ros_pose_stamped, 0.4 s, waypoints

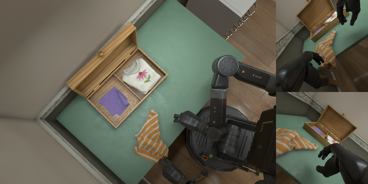R 444 57 865, 23 1 -97, 95 -20 23, 27, tips 15 26 125, 26 67 127, 7 68 126, -10 41 64, -22 40 58. L 410 290 837, 9 -3 -100, -93 34 -10, 52, tips 15 -13 124, 24 -81 125, 6 -81 125, -10 -40 66, -21 -39 59. Base. Camera 639 171 2115, 5 -14 -99, -93 -36 0
right_pose: {position: {x: 0.4442, y: 0.0572, z: 0.8650}, orientation: {x: 0.770, y: 0.627, z: 0.096, w: 0.070}}
right_gripper: {position: 0.0266}
right_thumb: {thumb_x: 0.0151, thumb_y: 0.0260, thumb_z: 0.1251}
right_index: {index_x: 0.0259, index_y: 0.0672, index_z: 0.1269}
right_middle: {middle_x: 0.0069, middle_y: 0.0681, middle_z: 0.1263}
right_ring: {ring_x: -0.0096, ring_y: 0.0406, ring_z: 0.0638}
right_little: {little_x: -0.0217, little_y: 0.0397, little_z: 0.0576}
left_pose: {position: {x: 0.4101, y: 0.2897, z: 0.8375}, orientation: {x: -0.572, y: 0.819, z: -0.039, w: 0.029}}
left_gripper: {position: 0.0525}
left_thumb: {thumb_x: 0.0148, thumb_y: -0.0133, thumb_z: 0.1243}
left_index: {index_x: 0.0238, index_y: -0.0807, index_z: 0.1255}
left_middle: {middle_x: 0.0063, middle_y: -0.0808, middle_z: 0.1252}
left_ring: {ring_x: -0.0099, ring_y: -0.0400, ring_z: 0.0662}
left_little: {little_x: -0.0211, little_y: -0.0389, little_z: 0.0595}
base: {forward: 0.0000, left: 0.0000, turn_left: 0.000}

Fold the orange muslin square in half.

right_pose: {position: {x: 0.4773, y: 0.0857, z: 0.8707}, orientation: {x: 0.765, y: 0.637, z: 0.085, w: 0.042}}
right_gripper: {position: 0.0560}
right_thumb: {thumb_x: 0.0151, thumb_y: 0.0117, thumb_z: 0.1248}
right_index: {index_x: 0.0238, index_y: 0.0821, index_z: 0.1250}
right_middle: {middle_x: 0.0063, middle_y: 0.0822, middle_z: 0.1252}
right_ring: {ring_x: -0.0097, ring_y: 0.0404, ring_z: 0.0653}
right_little: {little_x: -0.0206, little_y: 0.0390, little_z: 0.0597}
left_pose: {position: {x: 0.4347, y: 0.3134, z: 0.8640}, orientation: {x: -0.568, y: 0.820, z: -0.065, w: 0.015}}
left_gripper: {position: 0.0562}
left_thumb: {thumb_x: 0.0148, thumb_y: -0.0110, thumb_z: 0.1242}
left_index: {index_x: 0.0238, index_y: -0.0826, index_z: 0.1254}
left_middle: {middle_x: 0.0062, middle_y: -0.0826, middle_z: 0.1251}
left_ring: {ring_x: -0.0100, ring_y: -0.0403, ring_z: 0.0654}
left_little: {little_x: -0.0209, little_y: -0.0388, little_z: 0.0595}
base: {forward: -0.0001, left: 0.0000, turn_left: 0.000}
